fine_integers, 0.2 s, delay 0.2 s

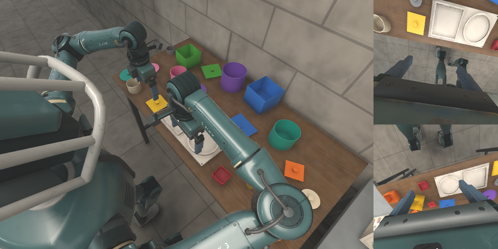R 352 10 276, 0 0 -100, 0 100 0, 110. L 360 271 272, 0 0 -100, 1 -100 0, 110. Base. Camera 174 -259 811, 32 47 -83, 81 -59 -2
35150,1033,27638,17,31412,13,11000,35971,27077,27233,31404,89,66,11000,0,0,0

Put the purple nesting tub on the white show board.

35195,1051,27607,13,31421,5,11000,36023,27092,27198,31403,88,45,11000,11010,4372,259
